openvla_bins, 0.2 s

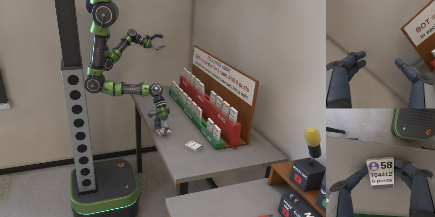R -8 128 1619, -1 90 43, -48 -38 79, 55, tips 0 -36 145, 12 37 146, -12 36 146. L -8 -516 2142, 98 -12 15, 16 95 -27, 65, tips 0 42 145, 12 -41 147, -12 -41 147. Base. Camera 824, 1 -90 -43

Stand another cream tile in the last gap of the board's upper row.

128 127 128 128 128 128 82 128 133 127 128 126 128 128 126 128 128 128 128 128 128 128 134 128 128 128 128 128 128 128 128 128 128 128 128
